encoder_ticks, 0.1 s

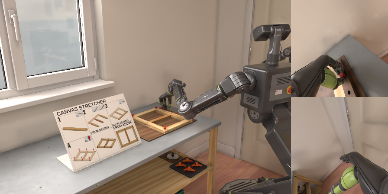R joints 10 61 32 124 78 -89 81, 419 -354 288, 35 71 -61, 80 -57 -21, 96, tips 15 -12 123, 21 106 124, 4 106 125, -13 107 122, -28 104 102. L joints 41 41 -29 88 30 -79 36, 588 348 42, 0 0 -100, -96 -29 0, 11, tips 15 -32 125, 24 -57 126, 7 -57 126, -10 -40 66, -21 -39 59. Torso joints 294. Base. Camera -1043 1278 712, 86 -41 -30, -43 -90 -2
2167,2742,2414,3460,2935,1038,2970,96,15,-12,123,21,106,124,4,106,125,-13,107,122,-28,104,102,2512,2510,1723,3048,2385,1152,2463,11,15,-32,125,24,-57,126,7,-57,126,-10,-40,66,-21,-39,59,294,0,0,2048

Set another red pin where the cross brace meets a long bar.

2167,2742,2413,3460,2935,1038,2970,96,15,-12,123,21,106,124,4,106,125,-13,107,122,-28,104,102,2513,2509,1723,3047,2385,1152,2463,0,16,-41,122,23,-52,124,6,-55,124,-10,-40,66,-21,-39,58,294,0,0,2048
